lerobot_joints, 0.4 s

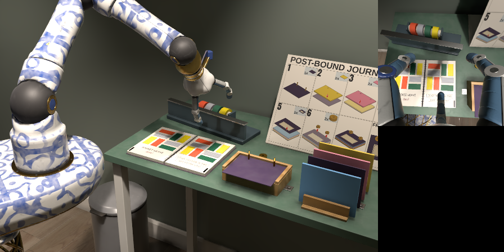R joints -45 46 -76 118 94 67 13, 575 -1 177, 52 32 -79, 10 -95 -31, 118, tips 0 -64 147, 55 32 147, -64 37 147. Torso joints 506. Base. Camera -172 -1185 762, 45 78 -43, 86 -50 -1
{"j1.pos": -44.9, "j2.pos": 46.0, "j3.pos": -75.6, "j4.pos": 117.7, "j5.pos": 94.2, "j6.pos": 66.6, "j7.pos": 13.3, "grip.pos": 83, "thumb_x.pos": 0.0, "thumb_y.pos": -64.0, "thumb_z.pos": 147.1, "index_x.pos": 55.1, "index_y.pos": 31.7, "index_z.pos": 146.9, "middle_x.pos": -64.3, "middle_y.pos": 37.1, "middle_z.pos": 147.1, "t1.pos": 505.9, "forward.pos": 0.0, "left.pos": 0.0, "turn_left.pos": 0.0}

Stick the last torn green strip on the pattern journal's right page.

{"j1.pos": -46.2, "j2.pos": 45.6, "j3.pos": -76.2, "j4.pos": 118.6, "j5.pos": 95.2, "j6.pos": 65.1, "j7.pos": 14.5, "grip.pos": 81, "thumb_x.pos": 0.0, "thumb_y.pos": -63.9, "thumb_z.pos": 147.0, "index_x.pos": 55.5, "index_y.pos": 31.8, "index_z.pos": 146.6, "middle_x.pos": -58.4, "middle_y.pos": 33.8, "middle_z.pos": 147.2, "t1.pos": 505.9, "forward.pos": 0.0, "left.pos": 0.0, "turn_left.pos": 0.0}
